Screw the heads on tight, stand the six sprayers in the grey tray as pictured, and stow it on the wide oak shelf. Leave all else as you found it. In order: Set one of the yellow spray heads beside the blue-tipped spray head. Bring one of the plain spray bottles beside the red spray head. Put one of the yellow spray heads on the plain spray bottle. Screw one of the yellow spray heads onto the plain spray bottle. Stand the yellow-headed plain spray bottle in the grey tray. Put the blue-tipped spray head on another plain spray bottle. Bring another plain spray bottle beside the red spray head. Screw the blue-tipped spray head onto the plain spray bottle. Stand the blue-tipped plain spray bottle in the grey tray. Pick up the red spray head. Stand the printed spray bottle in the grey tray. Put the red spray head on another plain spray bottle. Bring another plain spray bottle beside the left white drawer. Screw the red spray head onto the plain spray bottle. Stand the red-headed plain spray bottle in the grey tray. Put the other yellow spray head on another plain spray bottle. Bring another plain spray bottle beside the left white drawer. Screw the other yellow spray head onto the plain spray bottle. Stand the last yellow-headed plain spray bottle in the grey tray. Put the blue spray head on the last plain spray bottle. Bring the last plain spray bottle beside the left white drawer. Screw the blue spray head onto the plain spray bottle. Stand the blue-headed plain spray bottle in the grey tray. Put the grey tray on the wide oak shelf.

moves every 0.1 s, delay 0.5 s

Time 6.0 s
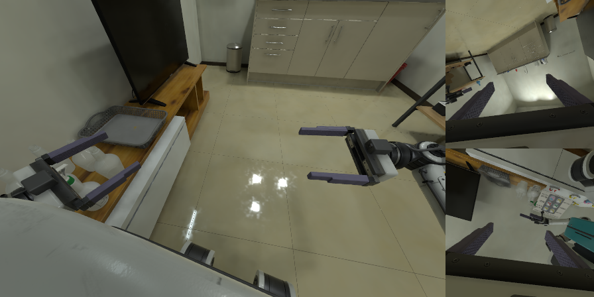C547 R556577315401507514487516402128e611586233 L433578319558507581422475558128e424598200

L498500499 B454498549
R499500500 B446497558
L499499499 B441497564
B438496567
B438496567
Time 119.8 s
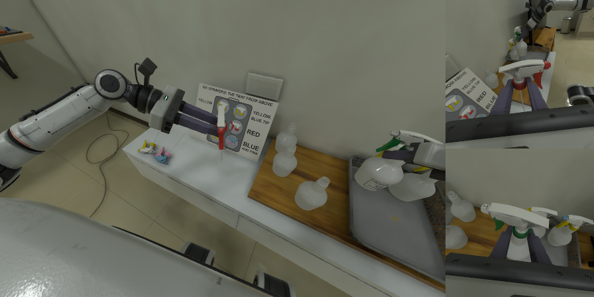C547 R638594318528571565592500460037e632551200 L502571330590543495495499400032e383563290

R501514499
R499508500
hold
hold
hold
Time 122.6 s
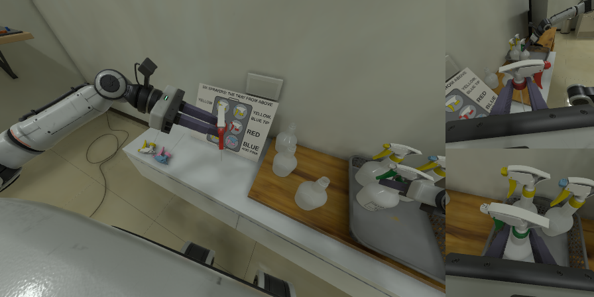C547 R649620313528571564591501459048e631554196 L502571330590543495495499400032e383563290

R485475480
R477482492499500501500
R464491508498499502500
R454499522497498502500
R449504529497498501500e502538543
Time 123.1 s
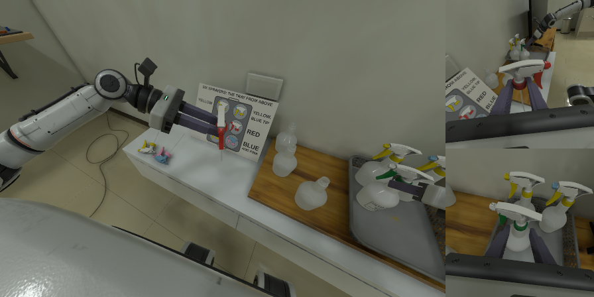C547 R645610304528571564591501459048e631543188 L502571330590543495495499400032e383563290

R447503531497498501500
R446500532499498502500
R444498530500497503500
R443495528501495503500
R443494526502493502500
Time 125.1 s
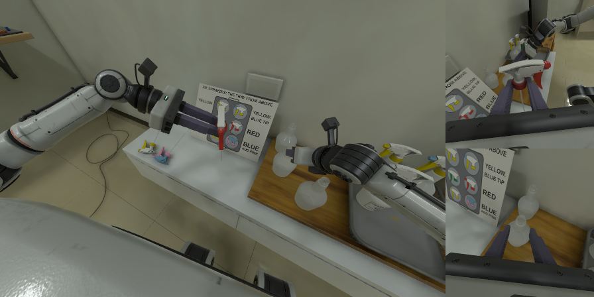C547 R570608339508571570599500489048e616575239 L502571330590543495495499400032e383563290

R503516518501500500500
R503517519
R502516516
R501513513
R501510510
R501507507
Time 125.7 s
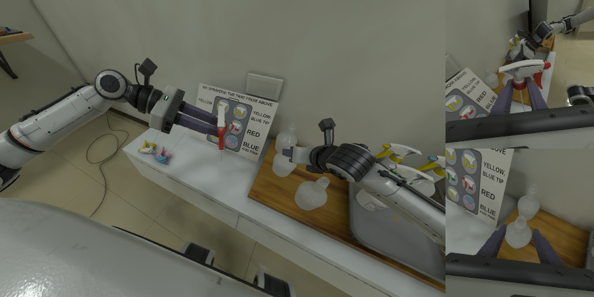C547 R570613344508571570599500489066e614576241 L502571330590543495495499400032e383563290

R500504504
R500502502
hold
hold
hold
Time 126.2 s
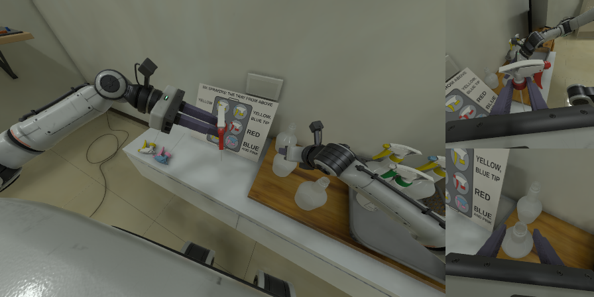C547 R571620351507571570599501489066e610579244 L502571330590543495495499400032e383563290

R500500500500500500464
hold
hold
hold
hold
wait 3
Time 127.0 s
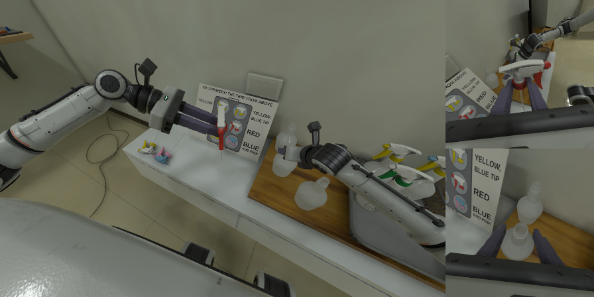C547 R571621352508571570599500489063e610579244 L502571330590543495495499400032e383563290

R500494500
R500485500500500500504
R493481497500499500500e503491505
R481484491500497499500
R465492484500494499500
R450497479500492500500
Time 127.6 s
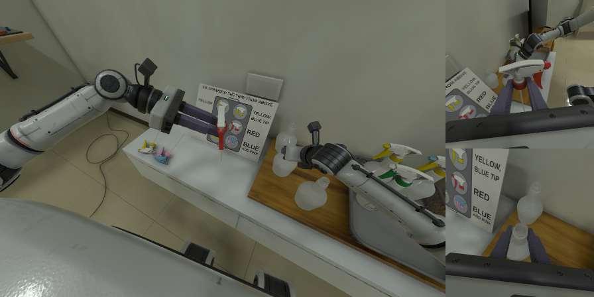C547 R571620352507571570599501489037e610579244 L502571330590543495495499400032e383563290

R442502476500490500500
R440506476500490500500
R442508478500491500500e479511511
R446509481500493500500e477510513
R452509484499495501500
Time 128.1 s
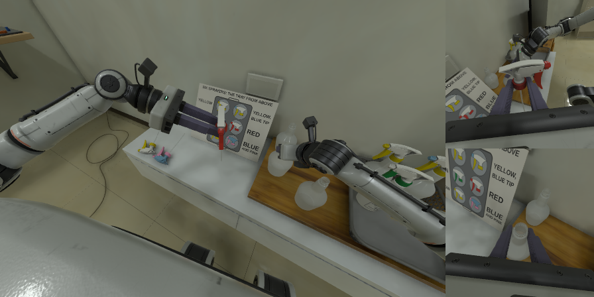C547 R557613346502570571600500497037e608578247 L502571330590543495495499400032e383563290

R459509486499496501500
R470511489500497500500
R482516494
R491518497
R496515499
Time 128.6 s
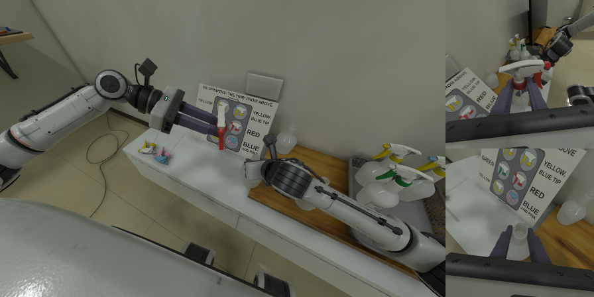C547 R524618334491571570599500512037e596585253 L502571330590543495495499400032e383563290

R499510499
hold
hold
hold
R500501500500500500540
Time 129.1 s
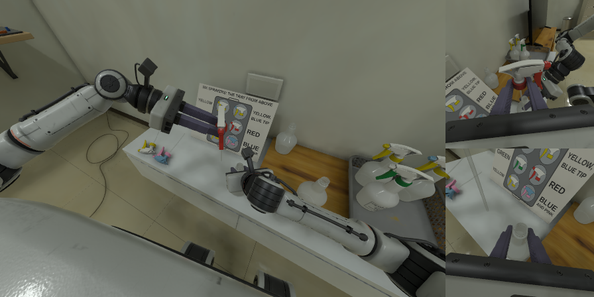C547 R516625332490571570599500514037e590590253 L502571330590543495495499400032e383563290

R500501500500500500540
R500501500500500500540
R500500501500500500540
R500500501500500500540
R500499500500500500532
hold
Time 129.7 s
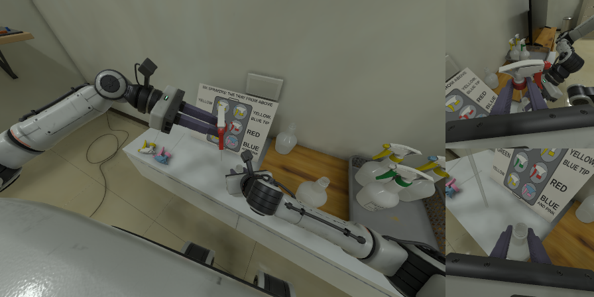C547 R516626332490570570599500514047e590590252 L502571330590543495495499400032e383563290

hold
R501502501 L502500500
R501506501502500500500 L507500499500501500500
R500512500504500500500 L514500499499502500500
R500517500506500501500e503507489 L520500500498502499500
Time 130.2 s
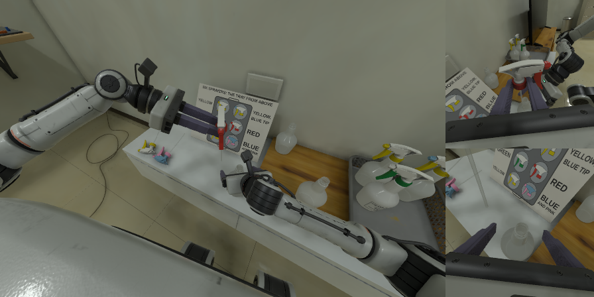C547 R516626332490570570599500514115e590590252 L502571330590543495495499400032e383563290

R501520501507500501500 L523500500498503499500
R500521501508500501500 L523501499499503500500
R500519500507499501500 L521501499499502500500
R500515500506499501500 L517500500499502499500
R501511500504500501500 L512500500
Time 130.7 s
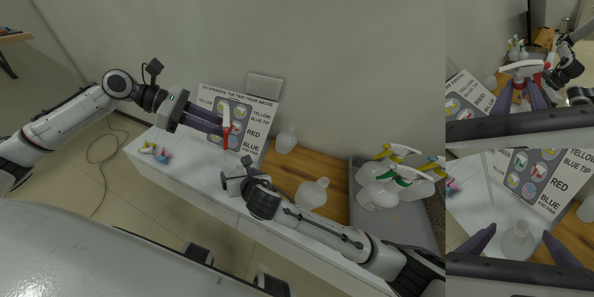C547 R517631332490566574599500514115e591593249 L508571329590543492493498400032e388567294

R500508499502500501500 L508500500499501500500
R500504500 L505500500
R499502500501500500500
hold
hold
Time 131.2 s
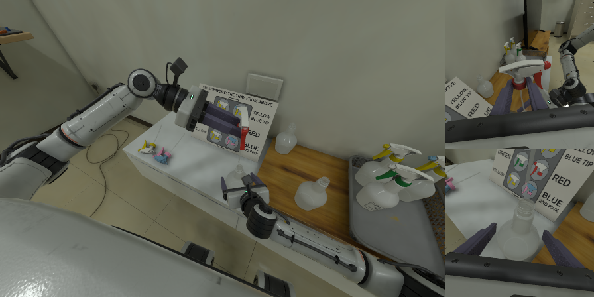C547 R517640332488557581599500515115e591598242 L518572329590542487488496401032e398571301

hold
R500499500500500500468 L500506500500499500500
L500513500500498501500
L500521500
L500528500
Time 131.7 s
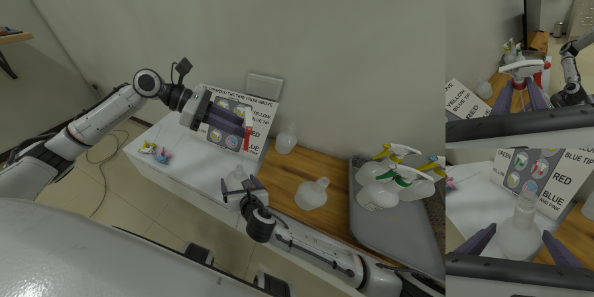C547 R517642332488556582599500515115e590598241 L520572329590542487488495401032e399571302

L500534500e497509491
L500537499
L500538499
L500538498
L500534499
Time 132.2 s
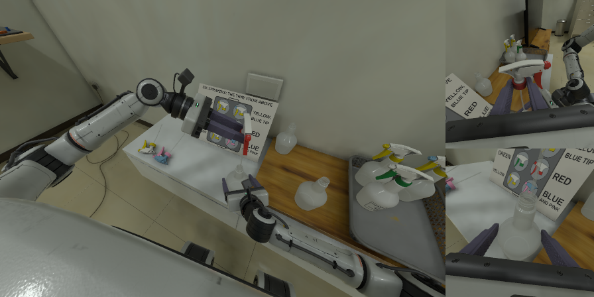C547 R517641332488556582599500515094e590598241 L520581329590543488489495401032e398574299

L500528500
L500522500
L500517500
L500512500
L500507500
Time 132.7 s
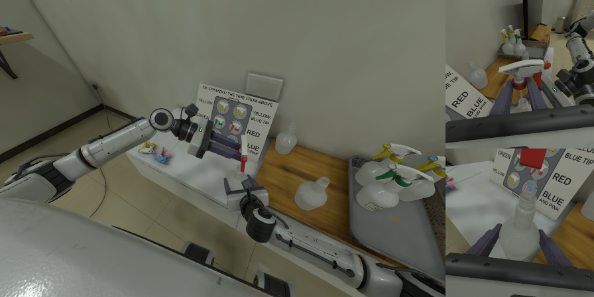C547 R517642332488556582599500515088e590598241 L520601328590542488489495401032e398581294

L500503500
hold
hold
L499503498
L498507497500501500500
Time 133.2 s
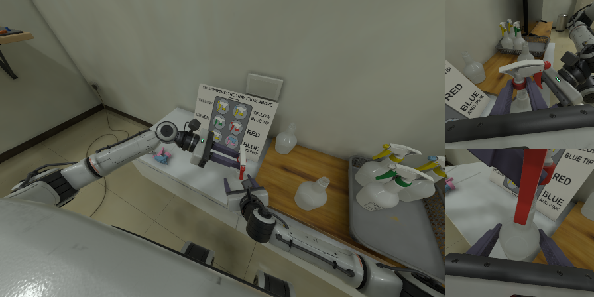C547 R517642332488556582599500515088e590598241 L520609328590543488489495401032e399584291

L499510498
L500512500
L500512501
L500510500
L500507500
hold
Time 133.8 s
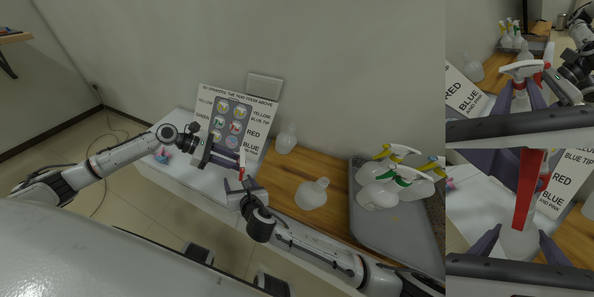C547 R517642332488556582599500515088e590598241 L519612327590543487489495401032e399585290

L500501500
hold
hold
L500501500500500501510
L500501500500500501507
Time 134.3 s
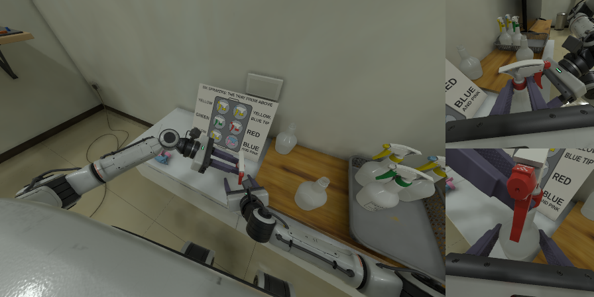C547 R517642332488556582599500515089e590598241 L519617328590542488489495401033e400587289

hold
hold
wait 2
L495497500
L486493502
L480489504498499501500
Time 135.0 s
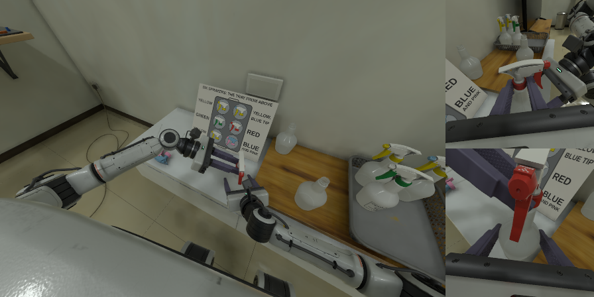C547 R517642332488556582599500515089e590598241 L519617328589543488489495401039e400587290

L478486506496499502500e485483502
L483484505491498506500e490480509
L491483505484495512500
L498483505481493516500
L501483504480491518500
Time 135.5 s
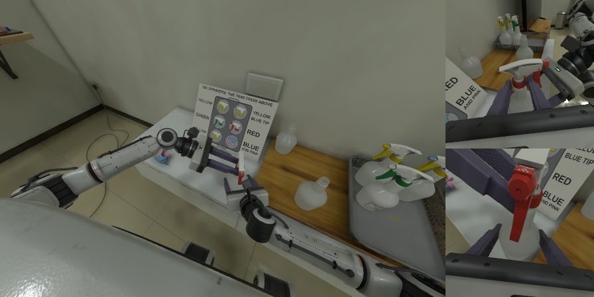C547 R517642332488556582599500515088e590598241 L515615328589543488489495401039e396584289

L502484503481488519500
L503487502483486521500
L504489501484484521500
L504490500486482522500
L504491499488480522500
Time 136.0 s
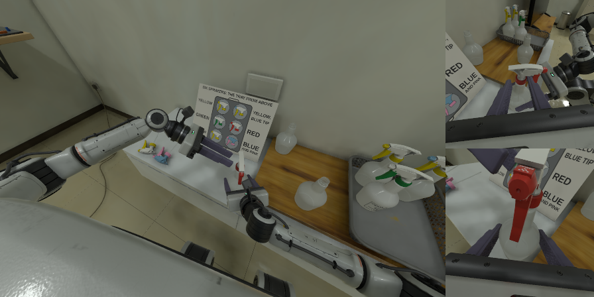C547 R517642332488556582599500515088e590598241 L509606331580557483501469405039e397574298

L505493498490478523500
L505495497492476523500
L506496496494474523500
L506499496496472522500
L507502495498470522500
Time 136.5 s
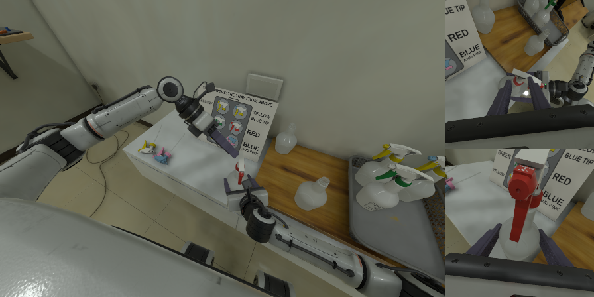C547 R517642332488556582599500515088e590598241 L511599332558580484544453424039e409564311

L507505495500472520500
L507507494501475517500e536483507
L505512495501480513500e525484504
L503518497501488508500e515496501
L501521499500494504500e505506499
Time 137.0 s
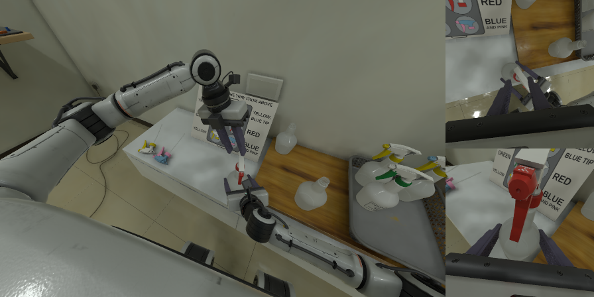C547 R517642332488556582599500515088e590598241 L514597330524597494589475463039e431555321

L500518499500498501500
L500511500
L500505500
hold
hold
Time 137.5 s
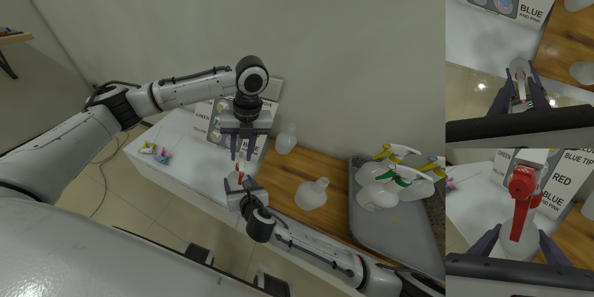C547 R517642332488556582599500515088e590598241 L517604328499600500600501497039e444551323

hold
L502499501500503499461
L503498502500505499500
L502498501500504500500
L501499500500504500500
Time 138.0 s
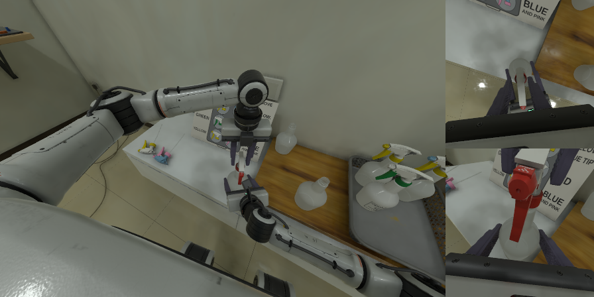C547 R517642332488556582599500515088e590598241 L517608328499600500600501498039e443552322

L500500500500512500500
R500500500 L500501500500525500500
L500501500500538500500
L500501500500548500500
L500501501500552500500
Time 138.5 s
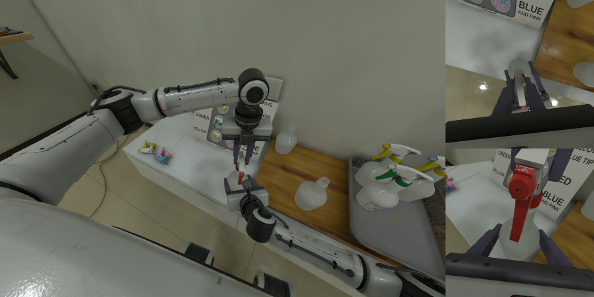C547 R517642332488556582599500515088e590598241 L517608328500600500599500489015e444552322

L500501501500553500500e498494501
L500501500501553500500
L500501500501553500500
L500501501501553500500
L500500501501553500500
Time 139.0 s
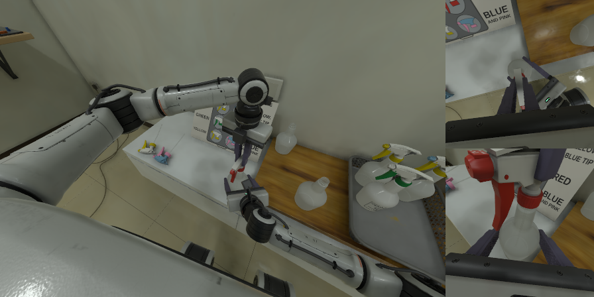C547 R517642332488556582599500515088e590598241 L517608328500600499568499427015e443551323

L500500501501553500500e500493501
L500500501501553500500
L500500501501553500500
L500500501501553499500
L500500501502553499500
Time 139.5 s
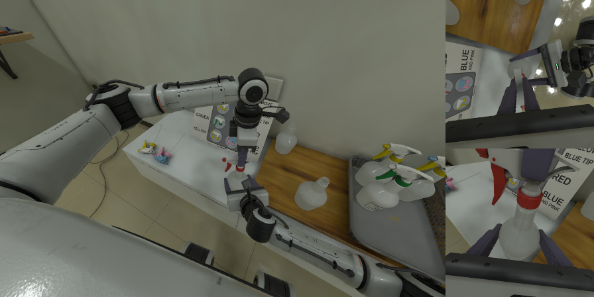C547 R517642332488556582599500515088e590598241 L517608328500600499474499403015e443549323

L500500500502554499500
L500500501501554499500e498496500
L500501501501553499500
L501501501501553499500
L501501501501553499500
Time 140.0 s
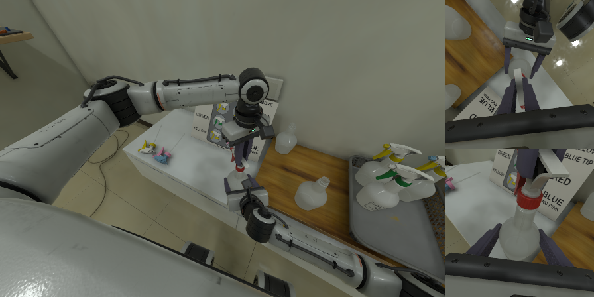C547 R517641332488556582599499515088e590598241 L517608328500600499405499470015e443547323

L500500501501553499500e498494501
L500500500501551498500
L500500500501543498500
L501500501501532499500
L501500501501518499500
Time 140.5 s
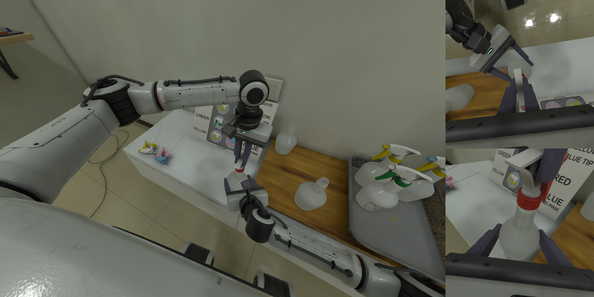C547 R517642332489556582599499515088e590599241 L517609328499600499424500565015e443546323

hold
hold
R500500500500500502522
hold
hold
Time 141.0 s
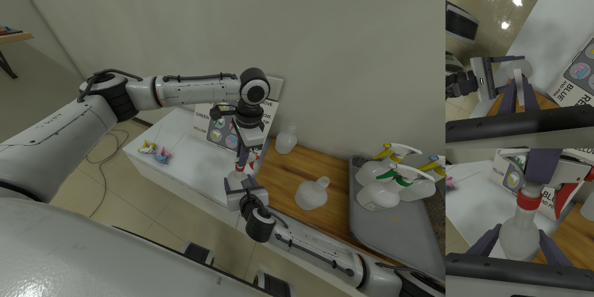C547 R517641332489556582599499515088e590598241 L517608328499600499483501599015e443544323

hold
L500500500500498500500
L500499500500488500500
L500498499500475500500
L500499499499461500500
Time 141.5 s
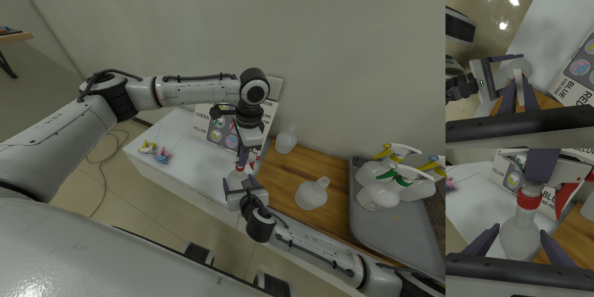C547 R517641332488556582599499515110e591598241 L517608328500600500484500599015e443544323

L500500500499451500500e501499500
L500500500500447500500
L500499500501446500500
L499500500500446500500
L500500500500446500500
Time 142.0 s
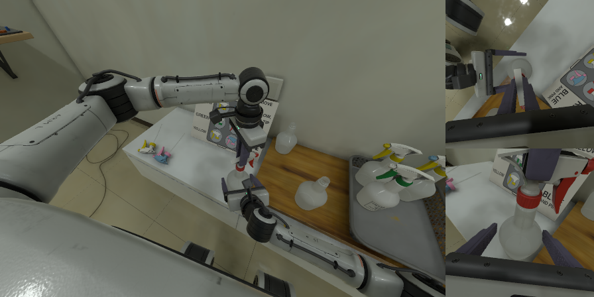C547 R517641332488556582599500515110e591598241 L517607328500600500450500586015e443544323

L500500500500446500500
L500500500500446500500e500500500
L500500500500446500500
L500499500500446500500
L500500500499446500500
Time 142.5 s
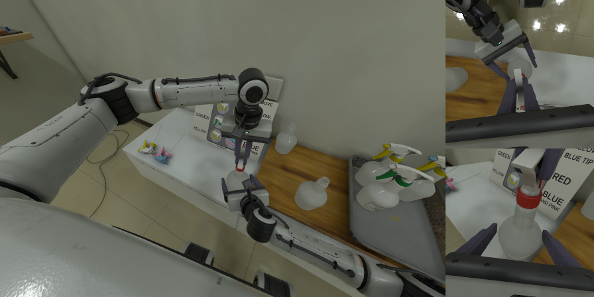C547 R517642332488556582599500515110e591598240 L517608328500600500400500502015e443546323

L500500500500447500500
L500500500500447500500e501500500
L500500499500446500500
L500500500500446500500
L500500500500446500500
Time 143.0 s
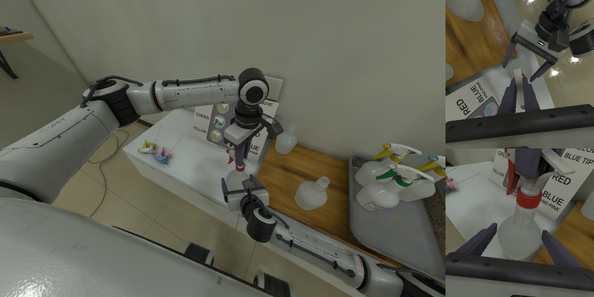C547 R517641332488556582599500515110e591598241 L517608328500600500446500416015e443548323

L500499500500446500500
L500500500499446500500
L500500500500446499500e501501500
L500500500500446500500
L500499500500446500500
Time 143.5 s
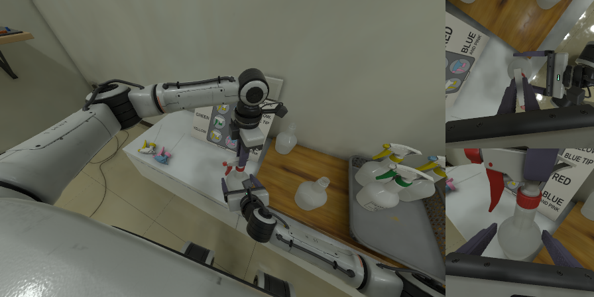C547 R517641332488556582599500515110e591598240 L517608328500600500544500410015e443549323

L500500500500446500500
L500500500500446500500
L500500500500448499500e500505499
L500501500500457499500
L500501500500468500500
